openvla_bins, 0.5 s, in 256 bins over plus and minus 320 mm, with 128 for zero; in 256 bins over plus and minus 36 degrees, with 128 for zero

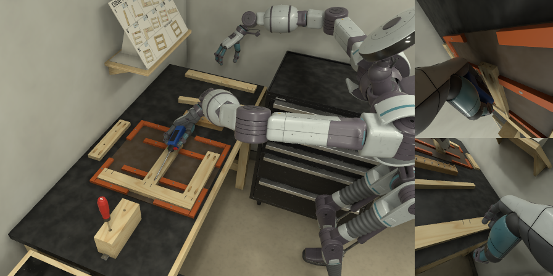R 117 -440 2071, -9 76 64, -91 20 -37, 69, tips 21 13 153, 30 103 154, 6 103 154. L -143 23 1600, -37 79 -49, 77 -4 -64, 35, tips 24 -31 153, 29 -87 155, 5 -85 154. Base. Camera 1154, 3 -75 -66

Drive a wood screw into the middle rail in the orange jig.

128 128 128 128 128 128 148 128 128 128 128 128 128 128 128 128 127 129 127 128 128 128 43 128 128 128 128 128 128 128 128 128 128 128 128
